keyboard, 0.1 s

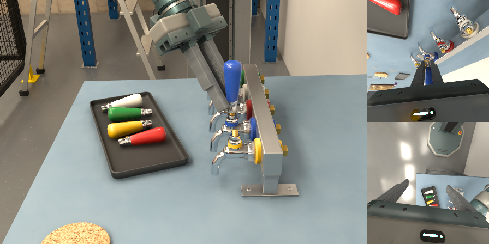R -165 111 1110, 0 100 0, 99 0 -11, 128. L 62 356 713, 44 77 -47, 73 0 68, 19. Camera 471, -2 48 87, 100 4 0

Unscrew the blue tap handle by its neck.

R> w1 L> d1 w1 e6 z14
